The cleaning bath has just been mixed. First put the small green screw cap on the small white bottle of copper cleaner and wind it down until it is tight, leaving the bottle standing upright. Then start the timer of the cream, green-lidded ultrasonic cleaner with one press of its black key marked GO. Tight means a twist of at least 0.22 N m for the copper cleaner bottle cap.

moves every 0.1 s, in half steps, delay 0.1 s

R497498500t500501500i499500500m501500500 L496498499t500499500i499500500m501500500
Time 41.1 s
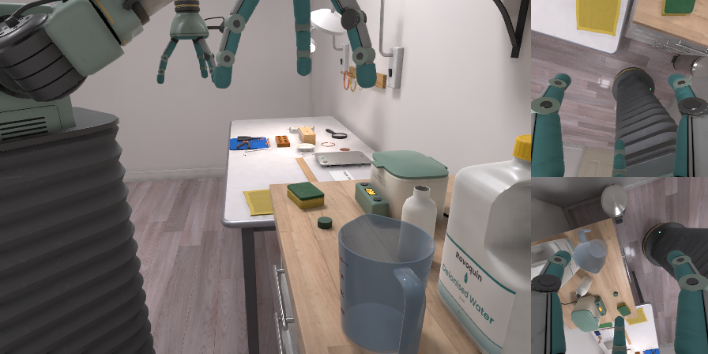C520 R508508358500600500425500566142t500418647i571541647m429541647e491458424 L453521500500600500576500435142t500582647i571459647m429459647e390470532

R499504510500498500500t500509500i492496500m508496500 L501502493500504494500t500491500i492505500m508505500
R503516527500494500500t500512500i490494500m510494500 L506510484501512487500t500488500i490506500m510506500
R511532552500488500500t500511500i491494500m509494500 L516524469501522474500t500489500i490506500m510506500
R518548577500484500500t500508499i491495499m509495499 L527538457503530463500t500492500i491505500m509505500
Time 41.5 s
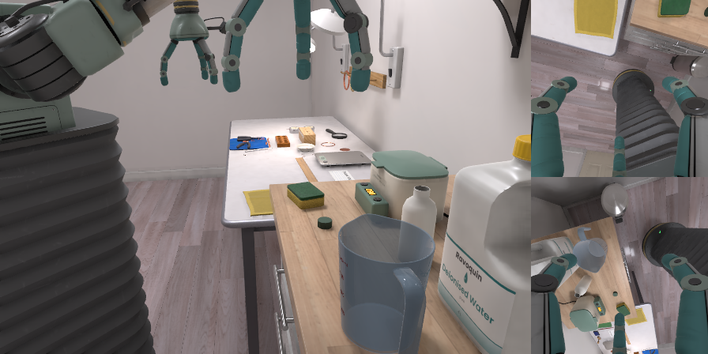C520 R509510360500600500423500564128t500428647i562536647m438536647e491458426 L454523498504600500573497432128t500572647i562464647m438464647e390471532

R524560595500480500500t500506500i491495500m509495500 L533548447504536456500t500494500i490506500m510506500
R526568605500480500500t500505500i491495500m509495500 L538552441504538453500t500495500i490505500m510506500
R527572606500480500500t500506500i490494500m510494500 L540554436504540453500t500495500i497502500m503502500
R527572606501480498500t500507500i490494500m510494500 L541554435502540452500t500493500i497502500m503502500
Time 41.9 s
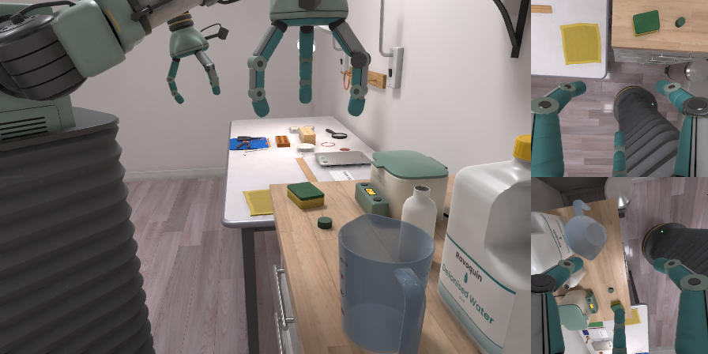C520 R513520375499600500417500555107t500436647i552530647m448530647e489467438 L461531490528596499556483419106t500564647i551470647m449470647e391480535

R527572606501480498500t500508500i490494500m510494500 L541554435502540452500t500500501i495503500m505503500
R527572606501480498500t500508500i490494500m510494500 L541554435501540453500t500488501i477513498m523513498
R526572607500480500500t500508500i490494500m510494500 L541556438501540453500t500498500i499500500m501500500
R527572609500480500500t500508500i490494500m510494500 L541556438501540453500t500496499i499501500m501500500
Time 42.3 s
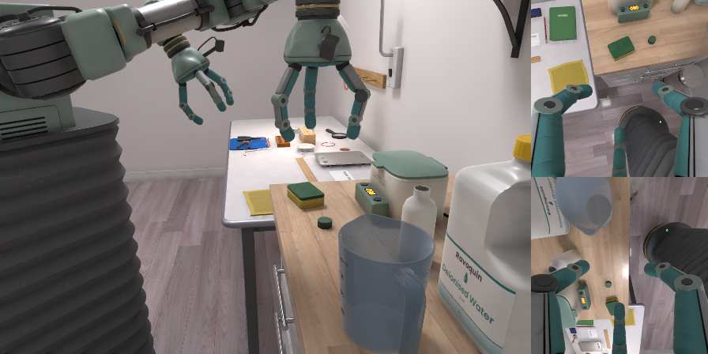C520 R518533393500600500411500545082t500445647i540523647m460523647e485480452 L469540479552585491529473408083t500556648i540477647m460477647e393493537

R527572609500478500500t500508500i491495500m509495500 L541556438504540453500t500502499i511494500m489494500e503612500
R527572606501478498500t500511500i495497500m505497500 L534548445503534457500t500501499
R520558584501484498500t500512500i496498500m504498500e467552538 L520530465502522473500
R510534549501490498500t500508500i499499500m501499500e477522523 L507512482
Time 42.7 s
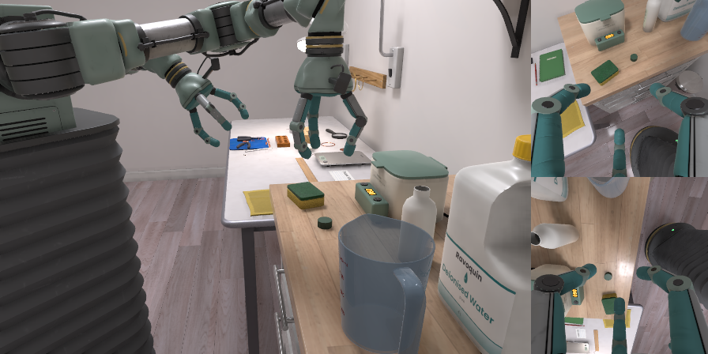C520 R523546411500600499406500534061t500457647i531518647m469518647e478493463 L477549469569570479501471404095t500557647i548472647m452473647e394510536

Rt500509498i486492496m514492496e489500509 Lm499499500
Rt500504500i499500500m501500500
Rt500510497i490494496m510494496
R497494500t500500501i506503501m494503501
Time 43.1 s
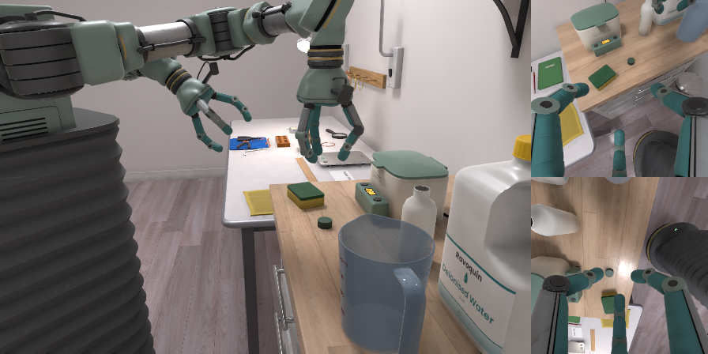C520 R524549416500600500405500531044t500466646i524514646m476514646e475495465 L478550467570568478498471404097t500557646i549472647m451472647e394514536

Ri505503501m495503501
L497496503
R496492502 L495494503
hold
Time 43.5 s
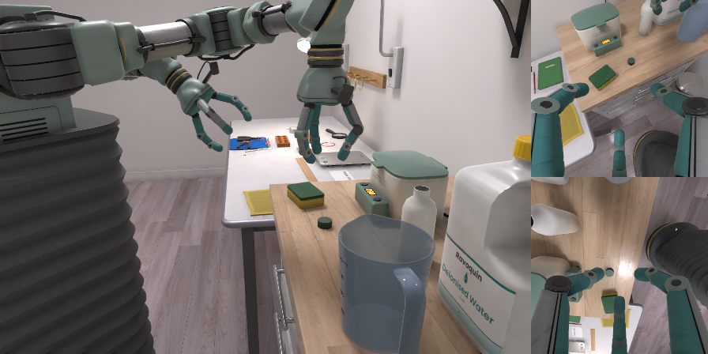C520 R524549416500600500405500531050t500466647i529517646m471517646e475495466 L478550468570568478498471404097t500557646i549472647m451472647e394514536

R496492499
hold
hold
hold
L496500499500502497500
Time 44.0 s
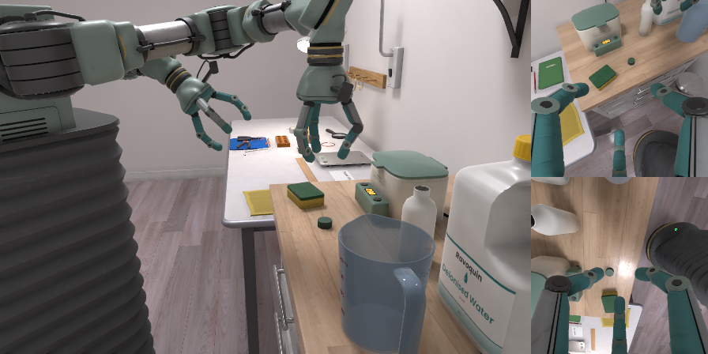C520 R524548416500600500405500531051t500466647i529517646m471517646e475495466 L477549468570568478498471404097t500557646i549472647m451472647e394513536

L493512499501508490500
R496498502 L489528498500514482500
R499506513500498500500 L484548500502524470500
R505518528500494500500 L480562499503532463500
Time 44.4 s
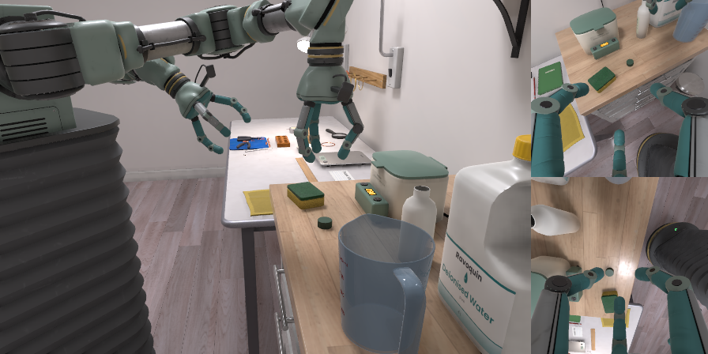C520 R524548416500600500405500531051t500466647i529517646m471517646e475495466 L477552467573563474491471405097t500557646i549472647m451472647e392517537

R512536547500490500500 L479570500504536456500
R514552563500488500500 L477572499503538454500e411620508
R516572573500488500500 L477574499503538454500e412616498
R519586575501486498500 L480572499503540454500e420598491
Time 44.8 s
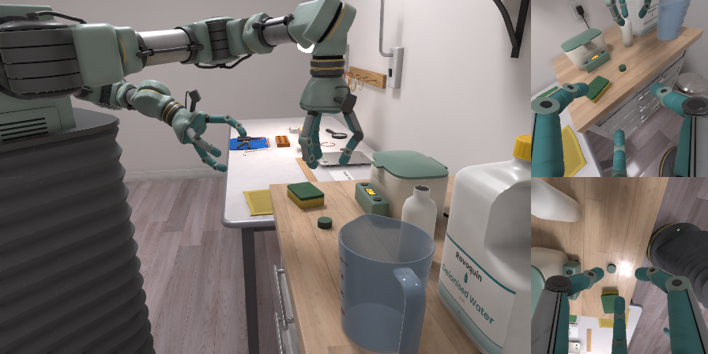C520 R526555424500600499403500526051t500466647i529517646m471517646e473500468 L474563467579545459466479409097t500557646i549472647m451472647e380535540

R517600568501486498500 L480568499504540453500e441564494
R514602554501486498500 L484560500504538453500e472520502
R508594536501486498500 L487544499501532459500
R504580522501486498500 L492530501502526467500
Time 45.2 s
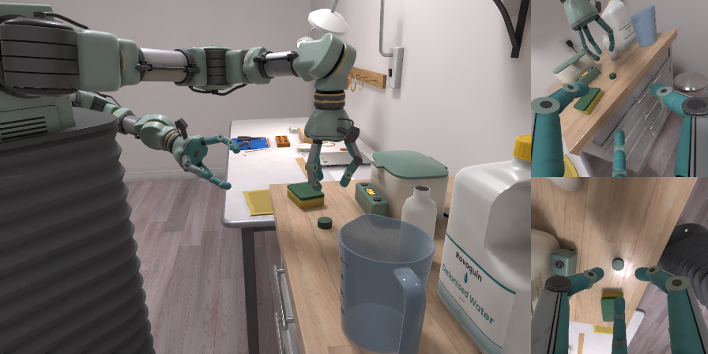C520 R530571435500600500402500518051t500466647i529517646m471517646e469514470 L471575466577526442442493419097t500557646i549472647m451472647e368548539

R502560510501488498500 L494514500501516480500
R499544504500490500500 L496504499501508490500
R497524500 L497498497
hold
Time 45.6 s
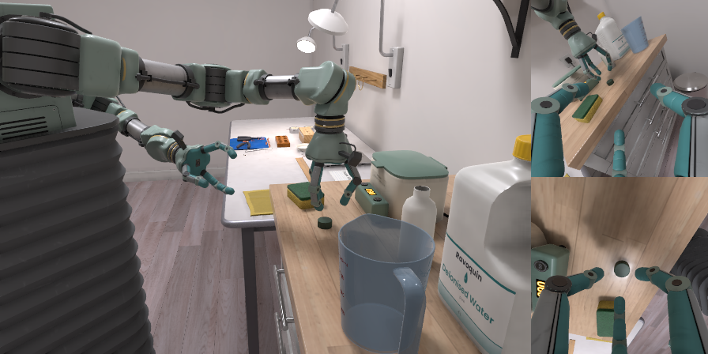C520 R530582437500600500401500511051t500466647i529517646m471517646e468524469 L471578467574517435434500424097t500557646i549472647m451472647e370545540

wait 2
R498496499
hold
L498498496
R500498497 L497496495
hold
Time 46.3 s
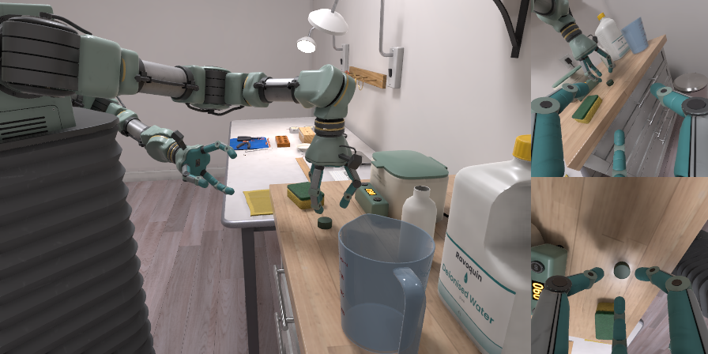C520 R530583437500600500401500511051t500466647i529517646m471517646e467525469 L471578466574517435434500425097t500557646i549472647m451472647e370545540

hold
R497496497
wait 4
L498498499
hold
hold
hold
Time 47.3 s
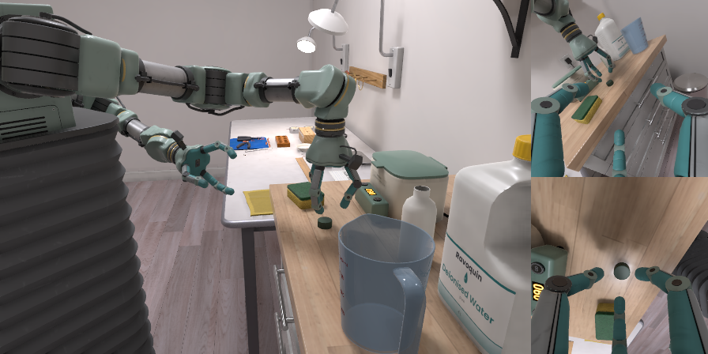C520 R530583437500600500401500511051t500466647i529517646m471517646e468525469 L471578466574517435434500425097t500557646i549472647m451472647e370546540

hold
hold
R497498500
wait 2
R493516499t500501500i499499500m501499500
R491534498t500510497i488493496m512493496
R490548496t500504500i498498500m503498500
R491546498t500509498i490494497m510494497
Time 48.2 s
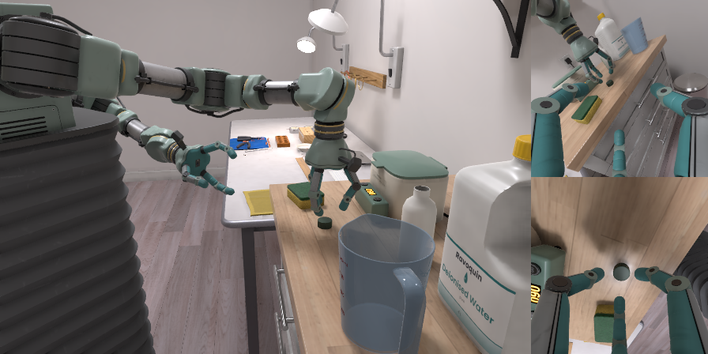C520 R530586437500600500401500511046t500468646i527516646m473516646e467527468 L471578466574517435434500425097t500557646i549472647m451472647e370546540

R494538498503500500500t500519493i478487489m522487489
R496526499t500498501i502502502m497502502
R497514497m491505504
Rt500499501i501501502m499501502
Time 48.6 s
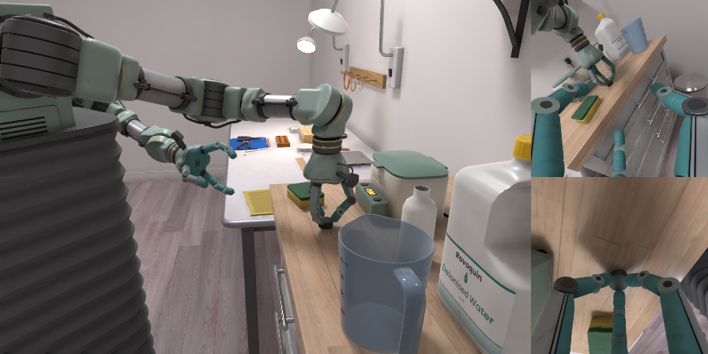C520 R529592437500600501401500511021t500479644i515509642m485509642e466532467 L471578466574517435434500425097t500557646i549472647m451472647e370546540

Rt500505499i496497499m505497499
Rt500507498i492495497m508495497
Rt500497502i503501502m497502502
Rt500510496i487493494m513493494
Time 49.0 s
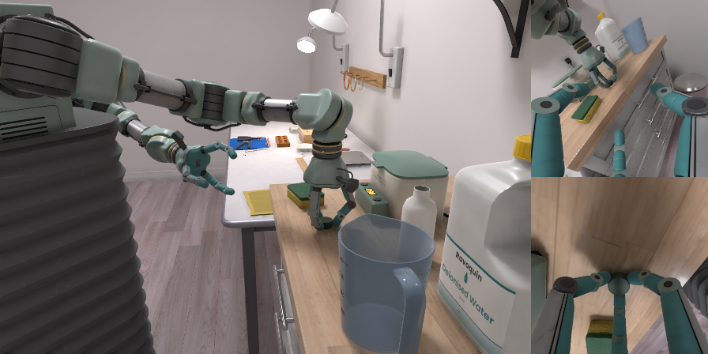C520 R529594437500600501401500511027t500477645i518511645m482511645e466533467 L471578466574517435434500425097t500557646i549472647m451472647e370546540

Rt500523488i473484482m527485482
Rt500531481i464479470m536479470
R498492499i466480471m534480472
R498478499i467480473
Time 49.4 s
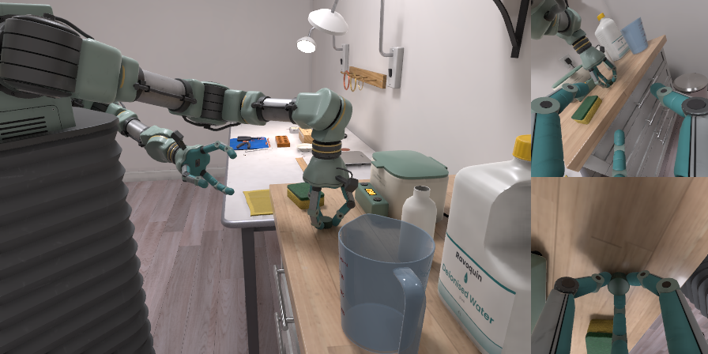C520 R529594437500600501401500511024t500478645i516510644m484510644e466533467 L471578466574517435434500425097t500557646i549472647m451472647e370546540

R501458496
R504434493
R508414488500496500500t500528483
R513396485500484500500
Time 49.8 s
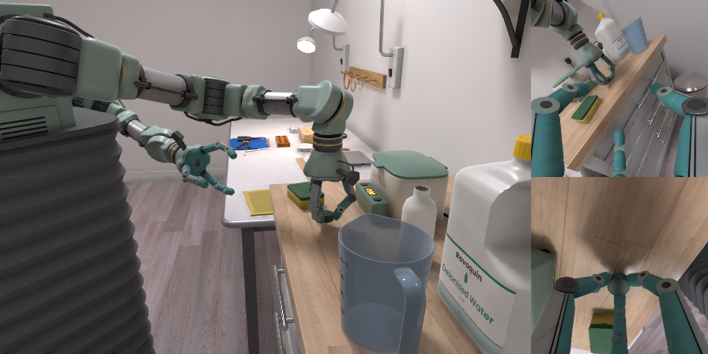C520 R529589436500600501401500511023t500479644i516510644m484510644e467530468 L471578466574517435434500425097t500557646i549472647m451472647e370546540

R518386479500470500500
R521380476500452500500
R526380470500440500500
R532384464500432500500
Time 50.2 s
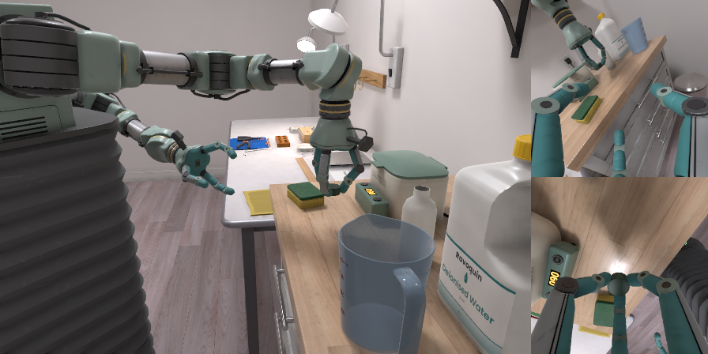C520 R533571433500600501400500497023t500479645i516510644m484510644e472514468 L471578466574517435434500425097t500557646i549472647m451472647e370546540

R542394455500430500500
R556408442500430500500
R566426430500428500500
R575446422500428500500
